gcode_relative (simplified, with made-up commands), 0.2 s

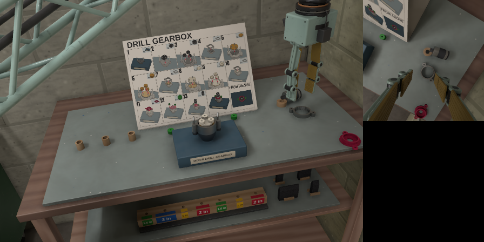R 670 -816 112, -1 2 -100, 37 -93 -3, 69. Camera -162 -364 637, 82 -6 -56, -15 -98 -11

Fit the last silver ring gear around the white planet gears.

G91 G1 X2.0 Y-10.1 Z-29.1 A0.0 B-0.2 C0.8 S69.1
